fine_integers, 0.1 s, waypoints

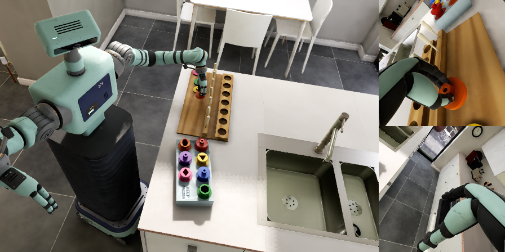R 313 -464 503, 0 0 -100, 100 0 0, 81, tips 13 -10 103, 18 89 104, 3 90 105. L 339 497 73, 0 1 -100, -75 66 0, 15, tips 13 -25 104, 20 -52 105, 6 -52 105. Base. Camera 728 -578 1160, -24 59 -77, 89 46 8
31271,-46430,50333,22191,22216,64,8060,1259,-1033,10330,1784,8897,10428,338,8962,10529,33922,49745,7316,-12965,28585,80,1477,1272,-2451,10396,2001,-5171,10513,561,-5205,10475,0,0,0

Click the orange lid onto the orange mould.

31314,-46529,50303,22210,22234,6,8060,1258,-1031,10331,1784,8895,10429,337,8960,10529,34683,46528,10735,-12928,28602,27,13,1359,-3636,10052,1917,-4648,10341,528,-4698,10254,71,11,-12
